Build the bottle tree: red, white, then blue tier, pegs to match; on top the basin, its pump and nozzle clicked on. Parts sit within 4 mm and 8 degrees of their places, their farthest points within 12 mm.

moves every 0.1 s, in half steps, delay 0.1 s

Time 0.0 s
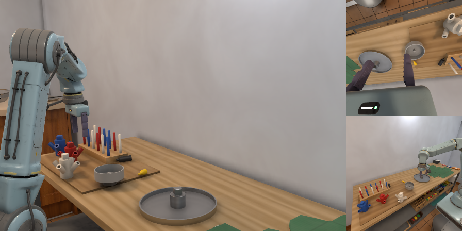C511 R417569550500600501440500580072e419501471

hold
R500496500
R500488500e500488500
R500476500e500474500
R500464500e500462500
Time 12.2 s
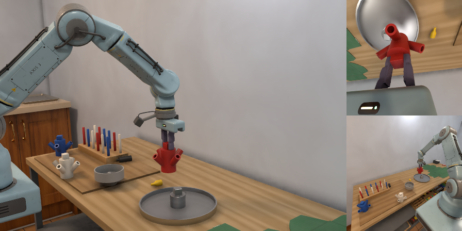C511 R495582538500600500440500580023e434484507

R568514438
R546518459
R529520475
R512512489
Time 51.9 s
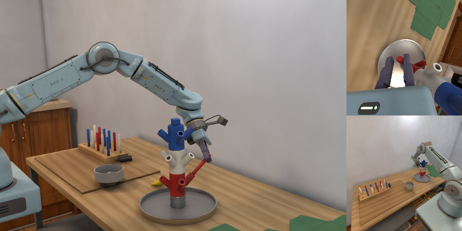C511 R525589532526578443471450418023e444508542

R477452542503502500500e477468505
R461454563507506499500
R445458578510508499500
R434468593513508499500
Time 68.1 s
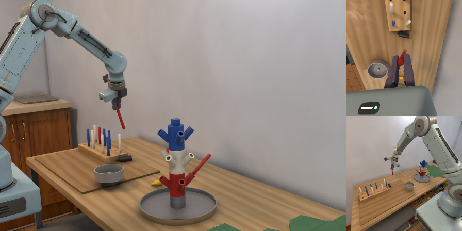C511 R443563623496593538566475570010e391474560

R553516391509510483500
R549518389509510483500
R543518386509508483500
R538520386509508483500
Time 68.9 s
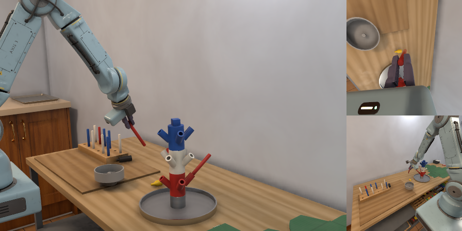C511 R461571574524584548565449557010e401465531

R518514394507506487500
R516514387509506486500
R512512383507506487500
R510512377507506487500
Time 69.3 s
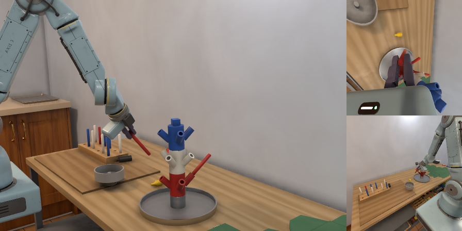C511 R465574550534579552562440550010e405464519

R508512384506504489500
R506514391504504490500
R509518411504502493500
R514522439503502494500
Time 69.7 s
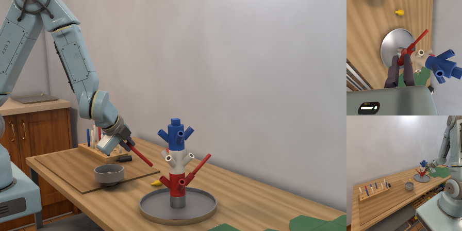C511 R466577525542573554559433545010e410465508

R520526469
R523524492
R518518502
hold
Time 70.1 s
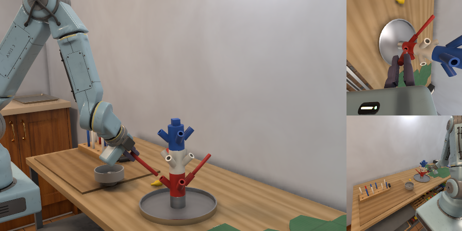C511 R471582519543572554558432544010e418470504

R501502501
R500500500
hold
R501502501
R508508503
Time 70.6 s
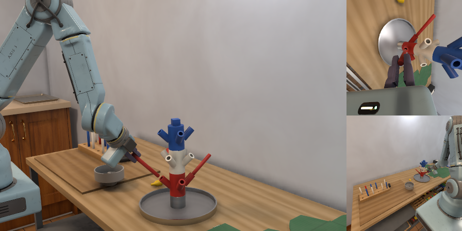C511 R471583519543572554558432544010e419471504

R513512505
R513512505
R511512503
R514516503
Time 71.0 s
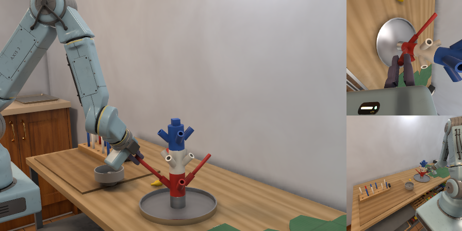C511 R474585520543572554558432545010e421473505

R518518505
R523522506500500500500
R524524508
R524524508500500500500
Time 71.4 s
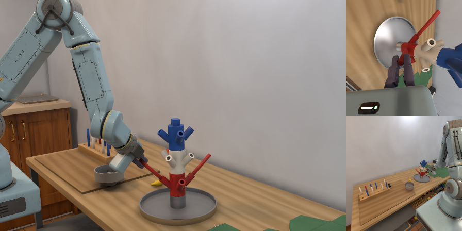C511 R477588521543572555558432544010e425476505

R520520506
hold
R513514505
hold
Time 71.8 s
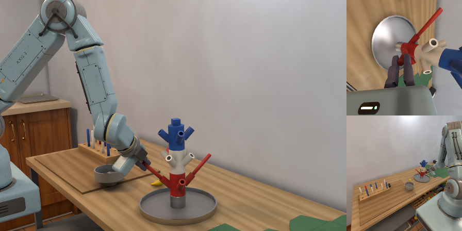C511 R478590521543572555558432544010e428478506

hold
R507506502
R503502500500500500513
R501500501
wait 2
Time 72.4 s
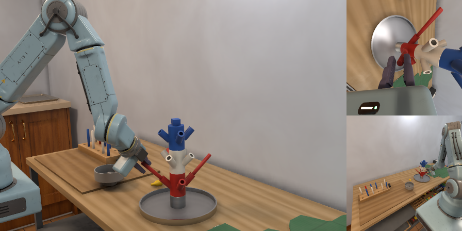C511 R479590522543572555558432544024e428478505

R499498496
R495486491
R489472486
R478464483
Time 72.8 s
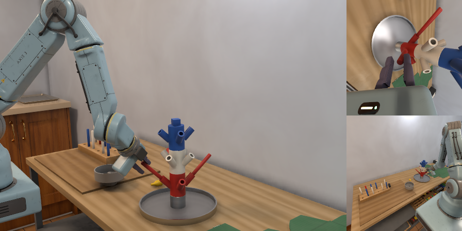C511 R478589521543572555558431544023e427477505

R466460488500502503500
R446456516501502507500
R428458547501504513500
R419464572501506516500
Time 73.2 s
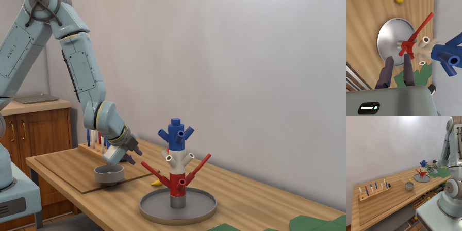C511 R470580520542573555560433543023e416469505

R418470587501506518500
R422476595501508521500
R424480600500510523500
R429484605499510525500
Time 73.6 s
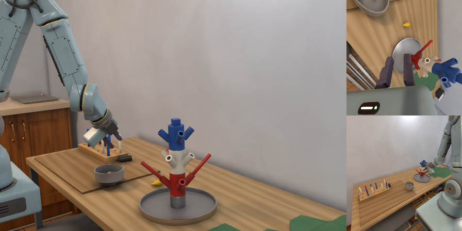C511 R453573538535577553571441539023e399460512

R433488606499510525500
R443492599498510524500
R449494594500510523500
R453496590500510523500
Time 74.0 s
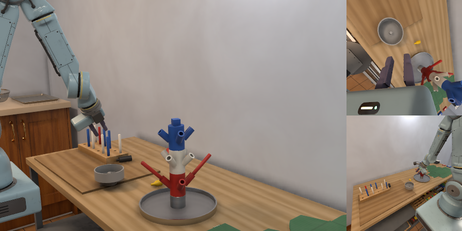C511 R438570561524583550583456534023e388457519

R460498583500510520500
R463500580498510518500
R466502580498508518500
R467502584498508518500
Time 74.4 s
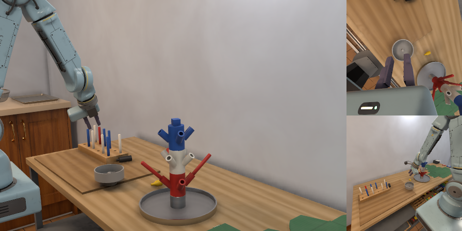C511 R428569580515587547591470527023e386458525

R467504587497510520500
R463506602498512521500
R462508614497512520500
R464512621497510520500
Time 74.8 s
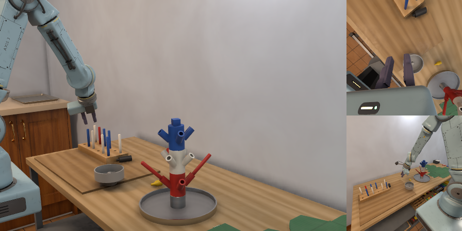C511 R421570600505589545596484521023e386461538

R466514624495510518500
R472518624497508514500
R475520621498506510500
R482524623
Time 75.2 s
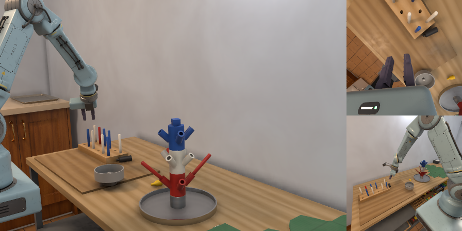C511 R413574627496591542599497515023e382470558

R486528624
R489530621
R493532620
R498540622
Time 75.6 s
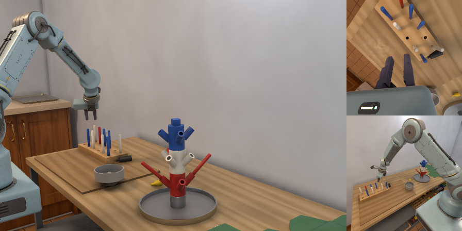C511 R410579654495591541599499514023e378485577

R502546617
R504550605
R507554591
R506554564
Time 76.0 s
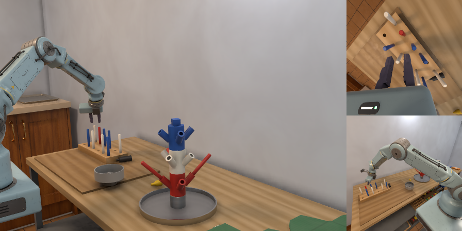C511 R409589680495591541599499514023e376507594

R503550538
R500540520
R497534514
R497518508
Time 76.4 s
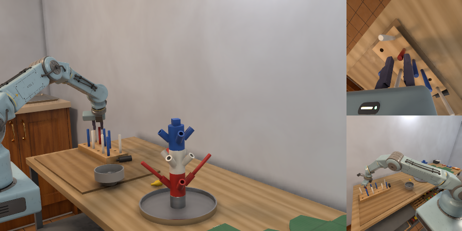C511 R409600690495591542599499514023e378523600

hold
hold
hold
hold
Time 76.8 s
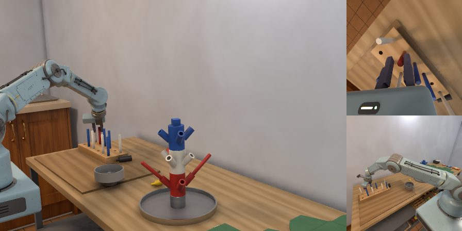C511 R408602691495591542599499514023e378525601

R501500499500500500477
hold
hold
hold
hold
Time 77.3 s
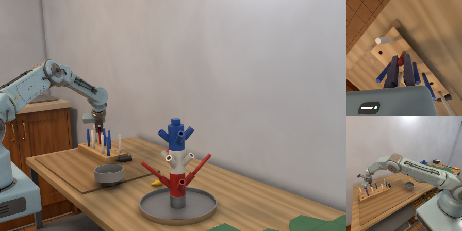C511 R408602691495591542599499514011e378525601

hold
R500490500
R500476500
R500458500
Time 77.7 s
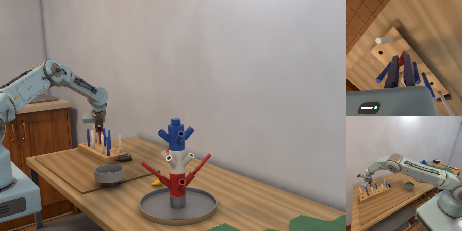C511 R408602691495591542599499514010e378524601

R500444500
R499424493503500500500
R496404479504502502500
R497404456504502502500
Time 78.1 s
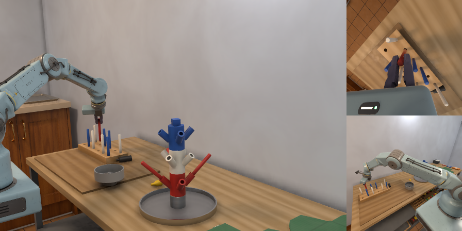C511 R408589690495590543599499514010e377517598

R500420431504500502500
R505436410506500503500
R512456397507502502500
R516472390507502502500
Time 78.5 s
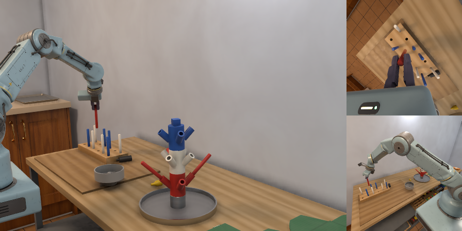C511 R408571676494588547599500513010e375494586

R521482383507502504500
R526486380510502504500
R531490382510502504500
R534494382508502503500
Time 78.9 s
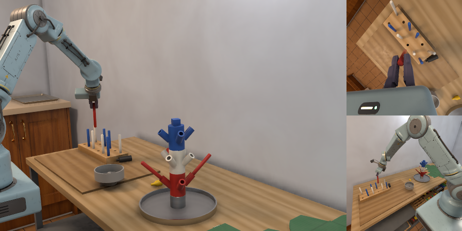C511 R413566650493584553599501511010e381476566

R538496381510502504500
R541498381510502504500
R543498383511502503500
R546500386513502505500
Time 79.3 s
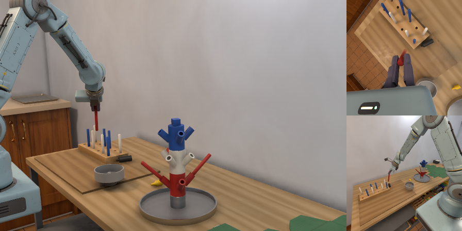C511 R421565624492580560599503510010e390466547

R548500385511502506500
R549500389511502506500
R552498386513502505500
R555498389513500505500
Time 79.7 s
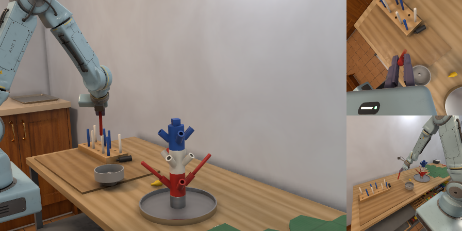C511 R430564599490574567599505509010e396463533

R555500392513500505500
R556500391513502505500
R559500388513502505500
R562498391513502505500
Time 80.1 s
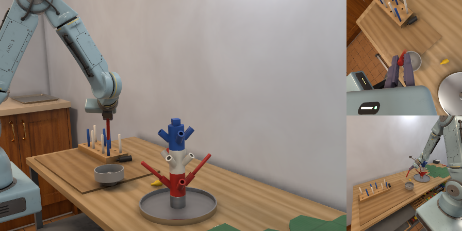C511 R442564574489567574599507508010e403463522

R563498392511502506500
R564498394511502506500
R564500397513502505500
R567500397513502505500e552536433
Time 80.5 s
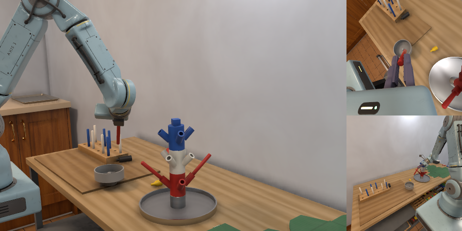C511 R456563550487559580599511508010e414468511

R570498397513502505500
R570498400511502503500
R571500404510500504500
R574500404510500504500
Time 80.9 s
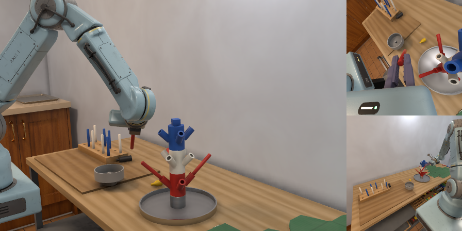C511 R471563527486551585599513508010e425476497

R577502404510502504500
R580502407511502503500
R582506410510502502500
R585510415508502503500
